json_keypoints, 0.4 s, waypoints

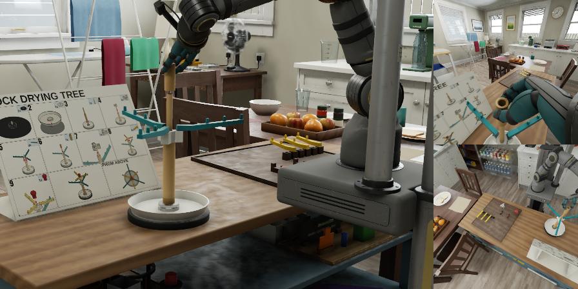R 391 307 346, 66 17 -73, 26 -96 1, 18, tips 13 23 105, 18 53 105, 4 54 105. Base. Camera -729 1270 495, 69 -69 -21, -70 -71 2
{"arm": {"points": [311.8, 286.3, 433.2, 386.5, 325.2, 345.6, 396.4, 288.5, 346.1], "thumb": [13.1, 22.8, 104.7], "index": [18.0, 53.2, 104.6], "middle": [3.7, 53.8, 105.3]}, "base": [0.0, 0.0, 0.000]}

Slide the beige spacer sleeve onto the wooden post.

{"arm": {"points": [312.7, 286.7, 392.2, 388.5, 318.3, 304.0, 394.5, 296.3, 304.2], "thumb": [13.3, 30.7, 102.8], "index": [17.8, 49.3, 103.6], "middle": [3.9, 49.5, 103.6]}, "base": [0.0, 0.2, 0.000]}
